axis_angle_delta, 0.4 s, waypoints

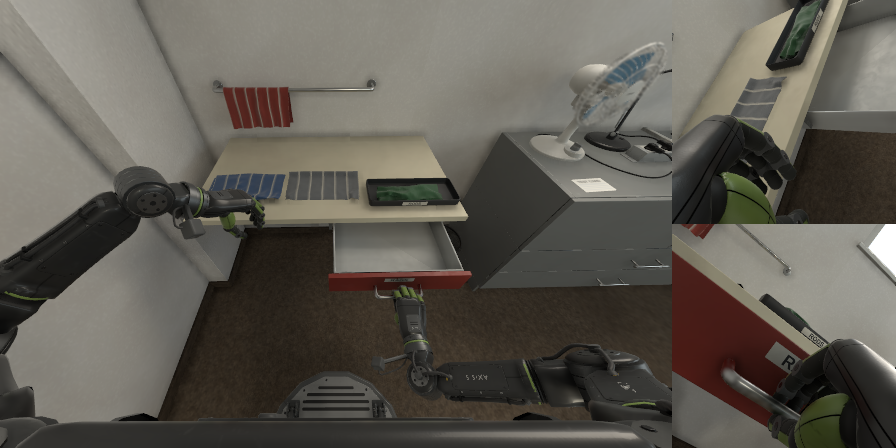R 380 -184 691, 71 0 -70, 70 -1 71, 4, tips 15 44 123, 21 62 125, 4 64 125, -12 66 122, -27 60 109. L 453 208 938, 7 -6 -100, -70 70 -9, 26, tips 15 -26 124, 21 -67 125, 4 -67 125, -12 -67 122, -28 -70 109. Base. Head 0 49. Camera 101 0 1358, 66 0 -75, 0 -100 0

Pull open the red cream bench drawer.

right position: -1.3 0.1 0.0; rotation: 1.00 -0.03 -0.05 0.4; gripper: 0.0; thumb: 0.4 2.5 -1.3; index: -0.1 -1.9 -0.7; middle: 0.0 -1.0 -0.5; ring: 0.0 -0.5 -0.1; little: 0.0 -0.1 0.0
left position: 0.0 0.0 0.0; gripper: 2.6; thumb: 0.0 0.0 0.0; ring: 0.0 0.0 0.0; little: 0.0 0.0 0.0
base: 0.0 0.0 0.0
